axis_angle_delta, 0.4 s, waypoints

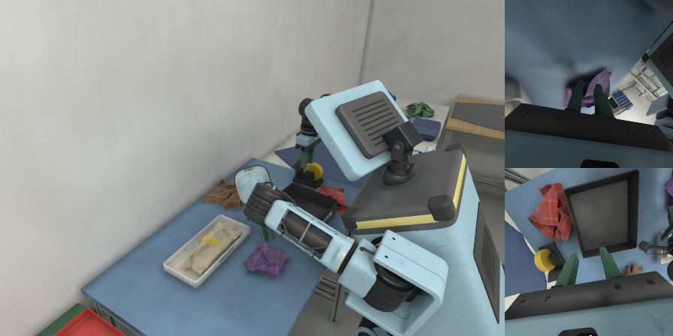R 466 -198 202, 0 1 -100, 9 100 1, 40. L 469 76 38, -55 39 -74, -81 -5 58, 20. Base. Camera 37 838 821, 47 -72 -50, -84 -54 -1

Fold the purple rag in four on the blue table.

left position: -0.1 0.3 -0.3; rotation: 0.50 -0.41 0.76 6.9
base: 0.0 0.0 0.0
